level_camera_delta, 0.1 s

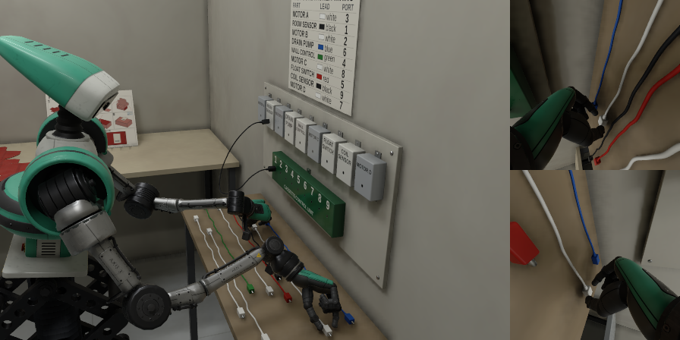R 179 739 948, 19 71 -68, 96 1 28, 12, tips 15 28 124, 15 66 126, 7 43 74, -10 40 66, -21 39 60. L 7 738 1479, -21 71 68, -95 0 -30, 11, tips 15 -28 124, 15 -66 125, 7 -44 75, -10 -40 66, -21 -39 59. Base. Camera 1522, 0 34 94, 100 -1 0

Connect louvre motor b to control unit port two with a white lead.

R500510500500500500501t500500500i500500500m500500500r500500500l500500500 L500510500500500500499t500500500i500500500m500500500r500500500l500500500
